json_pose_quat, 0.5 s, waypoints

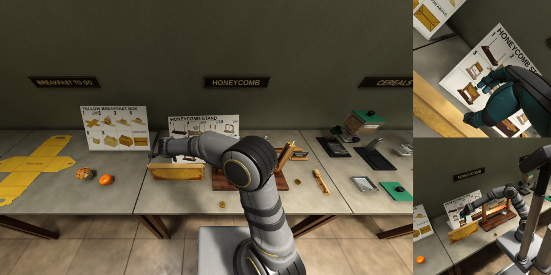R 471 308 212, 3 0 -100, 100 0 3, 47, tips 13 9 105, 20 69 105, 5 69 105. Base. Head 0 45. Camera 21 160 784, 71 0 -71, 0 -100 0
{"arm": {"position": [0.471, 0.308, 0.212], "rotation": [0.007, 0.708, 0.706, 0.010], "gripper": 0.047, "thumb": [0.013, 0.009, 0.105], "index": [0.020, 0.069, 0.105], "middle": [0.005, 0.069, 0.105]}, "base": [0.000, 0.000, 0.000], "head": [-0.001, 0.785]}

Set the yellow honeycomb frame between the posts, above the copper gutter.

{"arm": {"position": [0.462, 0.323, 0.189], "rotation": [0.001, 0.708, 0.706, 0.001], "gripper": 0.048, "thumb": [0.012, 0.009, 0.104]}, "head": [-0.002, 0.784]}
